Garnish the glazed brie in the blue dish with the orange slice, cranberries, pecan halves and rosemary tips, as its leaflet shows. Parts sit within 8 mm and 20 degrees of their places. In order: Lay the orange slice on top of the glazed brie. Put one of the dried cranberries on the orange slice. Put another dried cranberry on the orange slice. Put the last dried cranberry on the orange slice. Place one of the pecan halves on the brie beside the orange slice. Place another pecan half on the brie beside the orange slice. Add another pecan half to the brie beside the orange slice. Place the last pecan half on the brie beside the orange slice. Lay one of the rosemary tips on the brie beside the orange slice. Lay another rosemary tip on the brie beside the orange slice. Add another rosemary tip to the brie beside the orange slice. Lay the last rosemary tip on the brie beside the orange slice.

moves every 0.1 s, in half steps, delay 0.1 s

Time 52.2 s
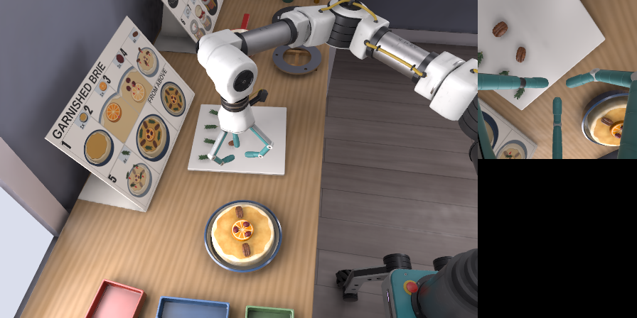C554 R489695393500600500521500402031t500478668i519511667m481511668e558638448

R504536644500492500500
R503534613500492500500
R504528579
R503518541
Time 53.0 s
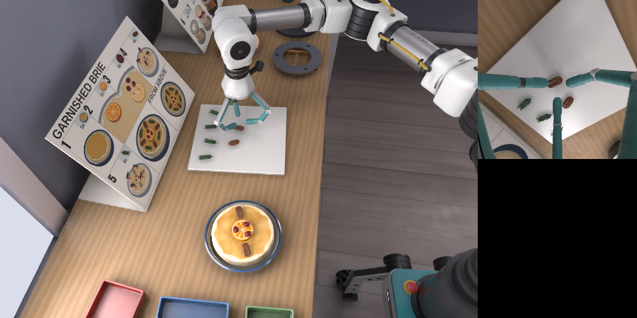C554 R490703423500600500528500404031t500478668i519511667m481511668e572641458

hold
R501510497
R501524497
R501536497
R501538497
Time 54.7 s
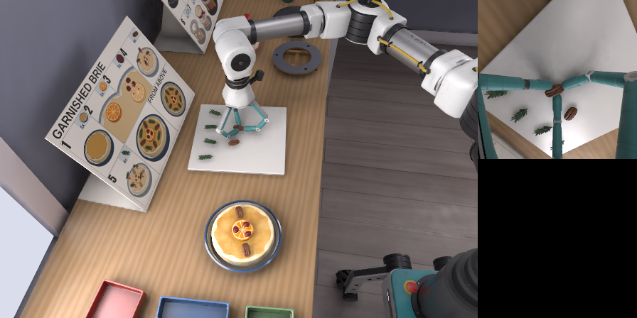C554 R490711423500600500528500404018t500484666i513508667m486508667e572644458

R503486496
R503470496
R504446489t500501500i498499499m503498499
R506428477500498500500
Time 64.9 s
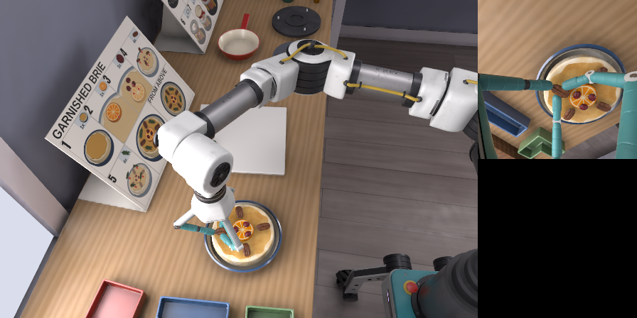C554 R478699337500600500599500514017t500485666i513508667m486507667e530638409

R501516497t500502499i497499499m503499499
Rt500501500i499499500m501500500
Rt500499500i501500500m499500500
Rt500498500i501501500m499500500
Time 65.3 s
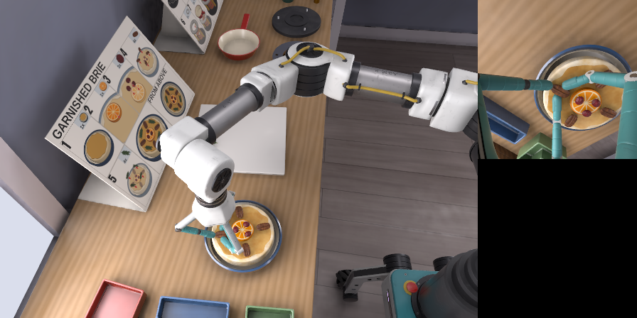C554 R478702337500600500599500513018t500485667i513508667m486508667e530640409

Rt500498500i502501500m499501500
Rt500498500i502501500m498501500
Rt500498500i502501500
R502498499i502501500m498501500
R502496499t500499500
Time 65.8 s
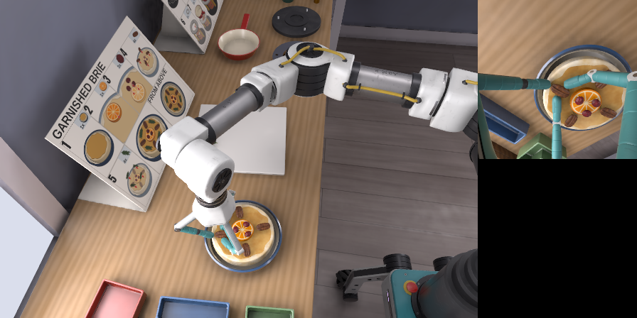C554 R478703337500600500599500513025t500481667i516510667m483509667e530640409

R502484499
R504466498
R503442496t500499501m500501500
R503426496i501500500
R501426497
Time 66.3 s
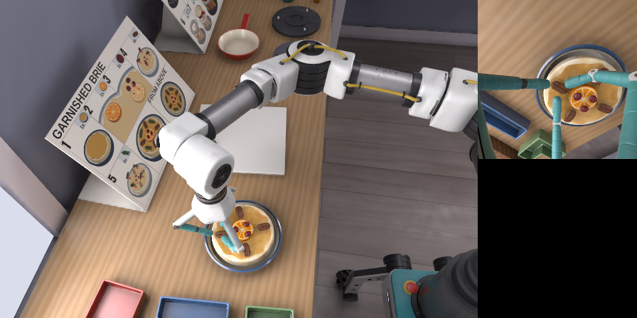C554 R478698337500600500599500513026t500481667i517510667m482509667e530638409

R502438499
R502462499
R502480499
hold
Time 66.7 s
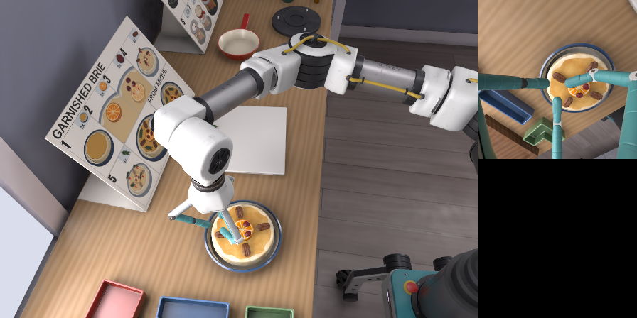C554 R478688337499600500599501513027t500480668i518510668m482510667e530633408

hold
hold
Rt500496504i502502504m498502504
Rt500480519i515509519m484509519
Rt500453530i539523530m461523530
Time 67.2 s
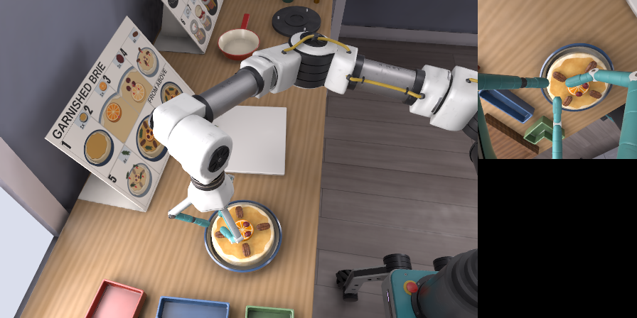C554 R478687337500600500599500513033t500477671i520512671m480512671e530633408

Rt500439524i548528525m452528525
Rt500452510i540523511m460523511
Ri526515501m474515501
Rt500491499
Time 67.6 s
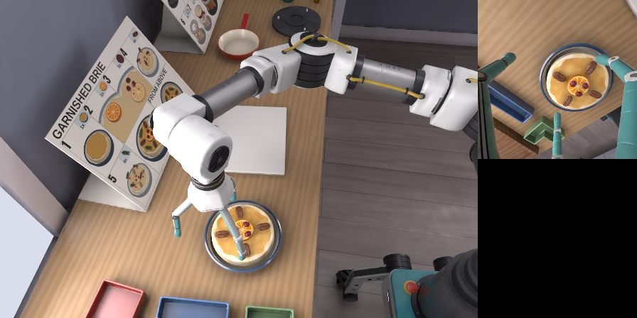C554 R478687337500600500599500513164t500409700i575543701m425544700e530633407

hold
hold
R501496506500502500500t500506500i495497500m505497500
R498496514t500512500i490494500m510494500
R495496525t500512500i490494500m510494500
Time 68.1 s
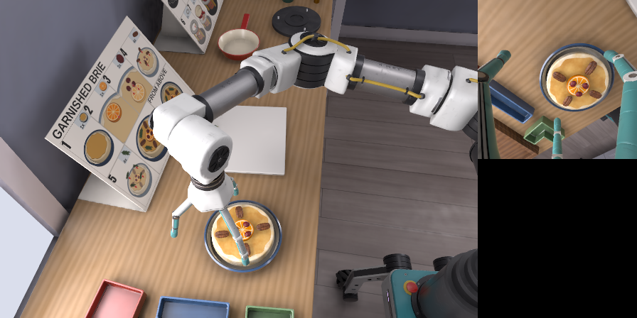C554 R478687338500600500599500513175t500405699i582547700m418548700e530633408

R492496533t500512500i491494500m510494500
R490496546500502500500t500512500i490494500m510494500
R486496561t500512500i490495500m510494500
R483498573t500512500i490495500m510494500
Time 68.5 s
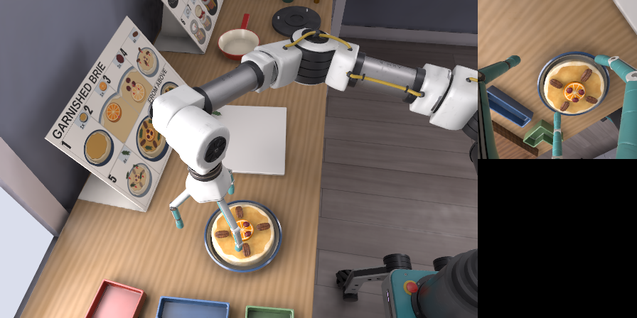C554 R477687343500600500599500512142t500423700i568539700m433539700e532633411

R482498579500502500500t500512500i490494500m510494500
R482498583502504499500t500512500i491494500m510494500
R481496586t500512500i490494500m510494500
R481498590t500512500i490494500m510494500
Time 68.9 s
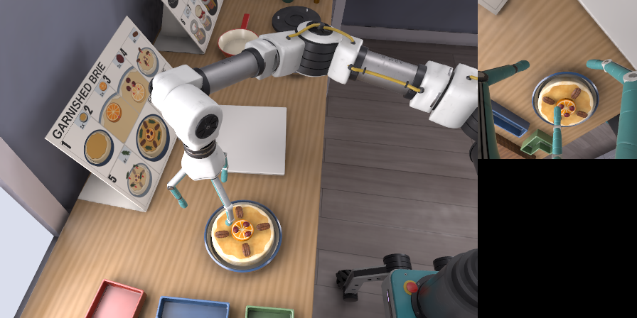C554 R473687356500600500599500511111t500440700i555532700m446531700e535633418

R479502591501504502500t500512500i490494500m510494500
R479506591t500512500i490494500m510494500
R479510591500504500500t500512500i490494500m510494500
R478512590t500512500i489494500m510494500
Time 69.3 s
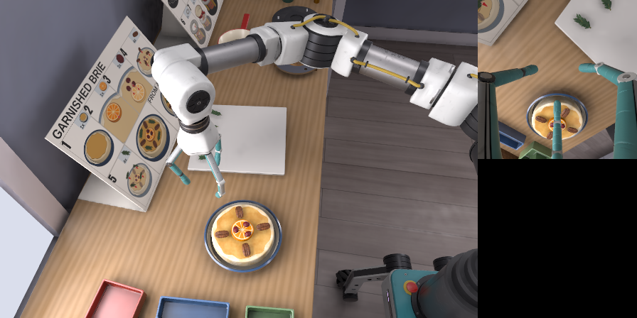C554 R470688371500600500600500509080t500456700i542524700m459524700e539634425

R480516584500504500500t500512500i489494500m511494500
R481520582t500512500i489494500m511494500
R484520575t500511500i489494500m511494500
R485518564501502502500t500505500i490494500m510495500
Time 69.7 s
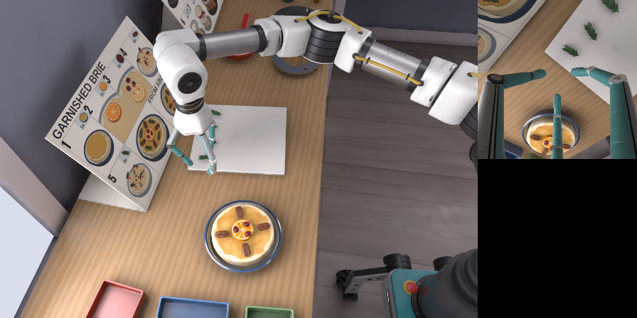C554 R466691386500600500600500507049t500472700i528516700m472516700e542635430

R489516548t500503500i495497500m505497500
R491514536t500503499i497498499m502498499
R496512527t500508498i493496497m507496497
R497508517t500500501i499499500m501500500
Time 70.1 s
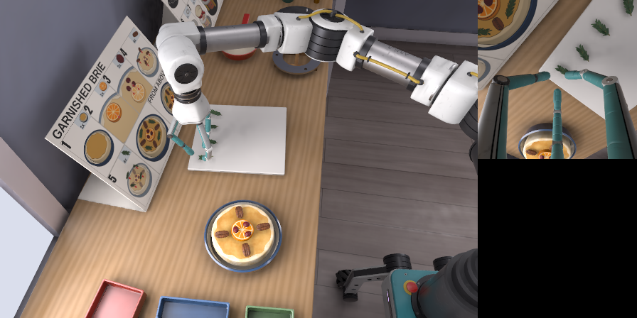C554 R464694395500600500600500506030t500479699i519511700m481511699e544636433

Rt500497501
hold
hold
hold
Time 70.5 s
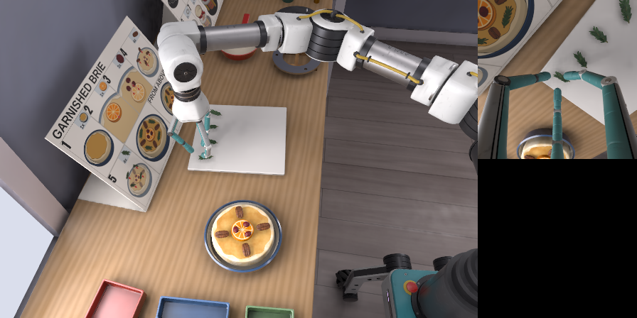C554 R463695398500600500600500506028t500479700i518510699m482511699e544637434

R503510496
R503522496502502499500
R504534498
R502536499
R504530498
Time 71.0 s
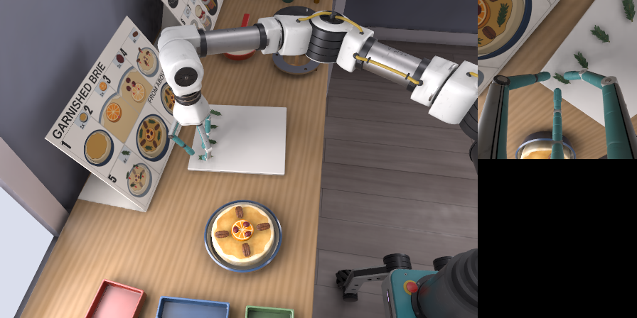C554 R463699398500600500600500505028t500479700i518510699m482511699e544638434

R504522498
R501512497
R501504497t500503500i497499500m502499500
Rt500505500i496498500m504497500
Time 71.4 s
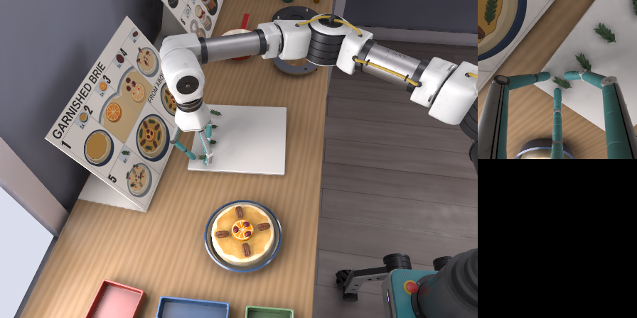C554 R463703398500600501600500505028t500479699i518510699m482511699e545640434

Rt500505500i496498500
Rt500505500i496498500m504497500
Rt500501500i499499500m501500500
Rt500505498i494496498m506497498
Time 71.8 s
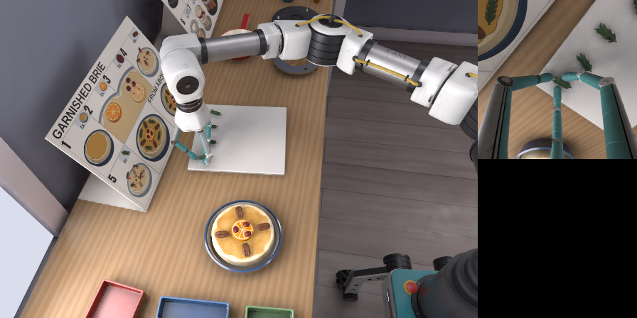C554 R463703398500600501600500505019t500485699i514508699m486508699e544641434

Rt500506498i491495497m508495497
R502488499
R503470496
R504446489500496500500m508496498
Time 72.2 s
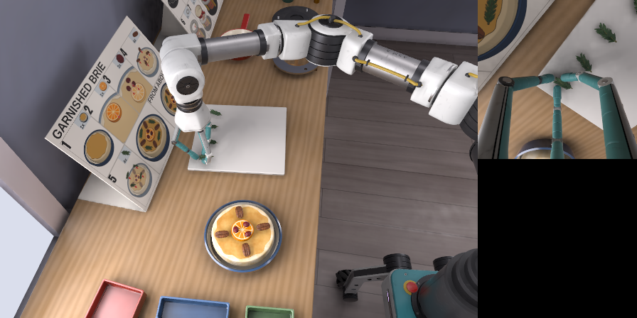C554 R463703398500600501600500505014t500487699i512507699m488507699e544641434

R508426476500490500500m508497498
R518422446500476500500e488462481
R526426415500462500500
R538446380500446500500
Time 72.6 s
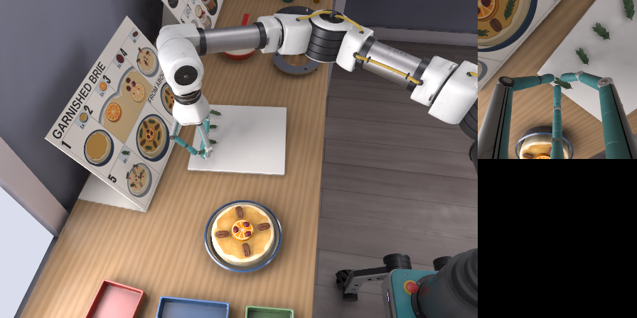C554 R464693395500600500599500510014t500487699i512507699m488507699e544636433

R544466357500434500500
R546484344500428500500
R547492341499428498500
R547496349499430498500
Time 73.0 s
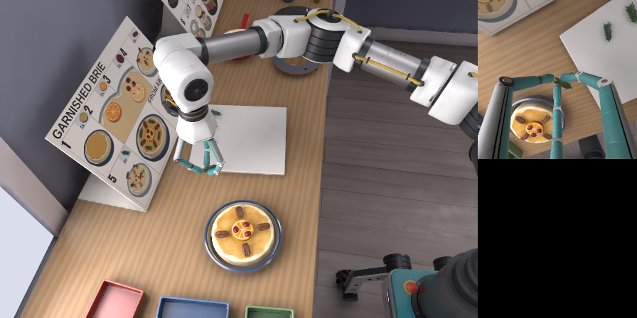C554 R470687373499600501590500543014t500487699i512507699m488507699e540632426

R544498361499436498500
R534498391500450500500
R525498422500464500500
R514498457
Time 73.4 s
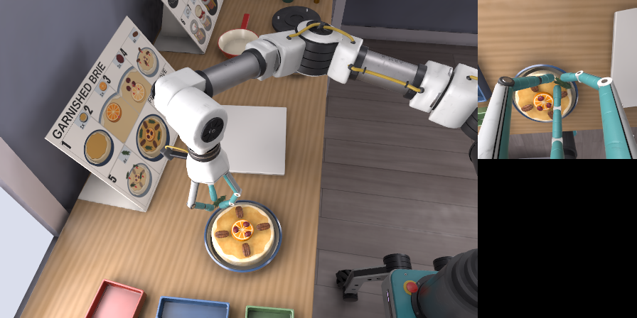C554 R477687350500600501568499573014t500487699i512507699m488507699e534632416

R508498480
hold
R503498496498498501500
hold
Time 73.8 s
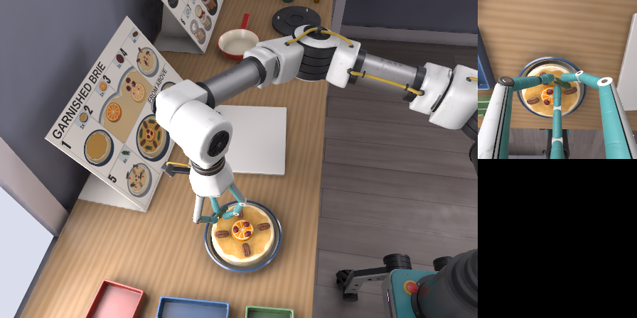C554 R478687345500600501562499579014t500487699i512507699m488507699e532632413

hold
hold
R502512499500504500500
R502528499
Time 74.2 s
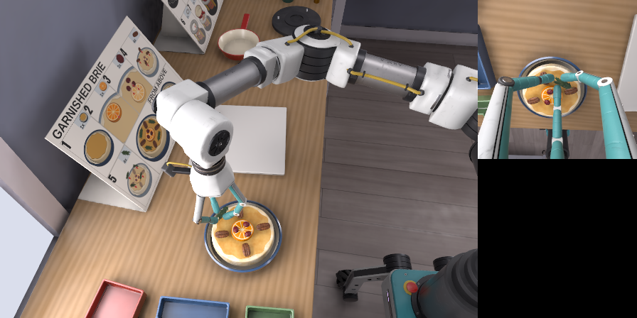C554 R478687345500600500561500579014t500487699i512507699m488507699e533632413

R502538499500506500500
R502538499
R501528497
R502518499t500503499i494497498m506497498
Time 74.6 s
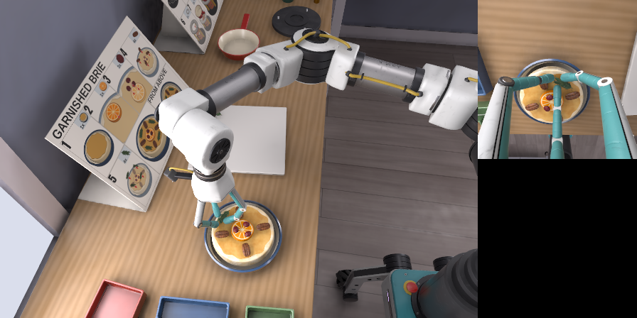C554 R478693345500600500563500577014t500487699i512507699m488507699e533635414

Rt500501500i498499500m502499500
R504502498t500499500i501500500m499500500
Rt500499500i501501500m499501500
Rt500498500i502501500m498501500
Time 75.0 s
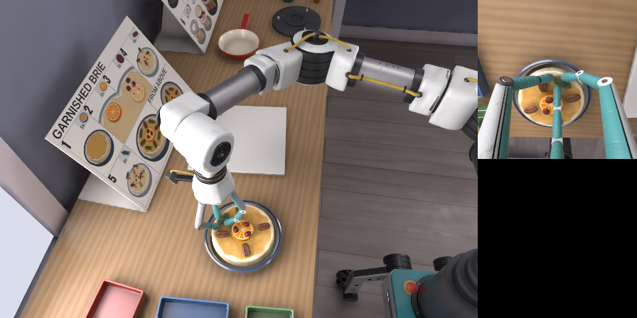C554 R478694345500600500563500577017t500486699i513507699m487507699e533636414

Rt500498500i502501500m498502500
Rt500498500i502502500m498502500
Rm498502500
R501496497i502501500m498501500
R501486497
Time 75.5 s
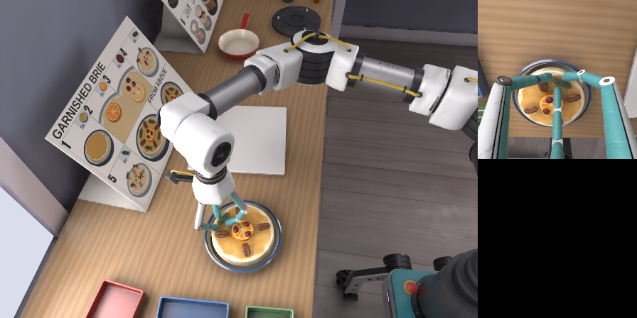C554 R478694345500600500563500577021t500483699i515509699m485509699e533637414

R502474499
R501460506500496500500t500499500
R498454519502492499500t500497500i501501500m499501500
R492464551502480499500t500496500
